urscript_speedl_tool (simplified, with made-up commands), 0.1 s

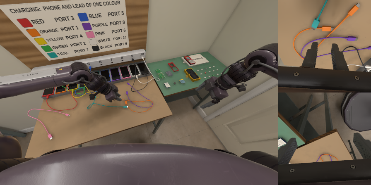R 358 460 284, -25 97 3, -12 0 -99, 110. L -133 526 325, 38 91 15, -36 -1 93, 26. Base. Head 0 55. Camera 636, 0 82 57, 100 0 0

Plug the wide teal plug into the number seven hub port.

right: speedl(in_tool([0.000, 0.000, 0.000, 0.00, 0.00, 0.00]), a=5)
right: rq_move(0)
left: speedl(in_tool([0.009, -0.055, 0.137, 0.35, 0.00, 0.73]), a=5)
left: rq_move(194)
set_base([0.000, 0.000, 0.00])
set_head([0.00, 0.00])
